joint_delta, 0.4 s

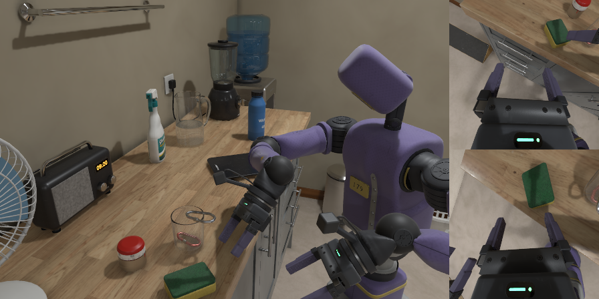R joints 90 12 -73 87 44 -81 -98, 499 37 1018, 69 15 -70, -8 -96 -28, 68. L joints 67 72 -50 120 -117 52 29, 450 200 1035, 79 -30 -54, -36 -93 0, 68. Torso joints 328. Camera 743 546 1475, -38 -83 -40, -91 42 -1

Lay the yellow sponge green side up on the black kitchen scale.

R511476447390534534318500 L500500500500501500500500
